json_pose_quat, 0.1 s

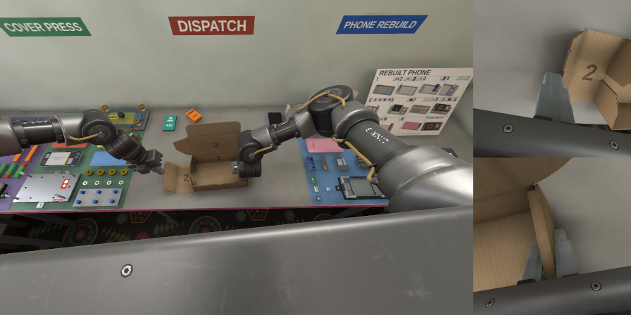R 473 -71 22, 46 -1 -89, -1 -100 0, 9. L 460 270 67, 0 -23 -97, 1 -97 23, 0. Base. Head -6 60. Camera 113 -3 731, 50 -5 -87, -10 -100 0
{"right": {"position": [0.473, -0.071, 0.022], "rotation": [0.003, 0.971, -0.002, 0.239], "gripper": 0.009}, "left": {"position": [0.460, 0.270, 0.067], "rotation": [0.116, 0.993, 0.004, -0.002], "gripper": 0.000}, "base": [0.000, 0.000, 0.000], "head": [-0.099, 1.050]}

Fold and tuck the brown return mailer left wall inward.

{"right": {"position": [0.475, -0.073, 0.014], "rotation": [0.002, 0.966, -0.005, 0.259], "gripper": 0.008}, "left": {"position": [0.463, 0.251, 0.026], "rotation": [0.169, 0.986, 0.001, -0.001]}}
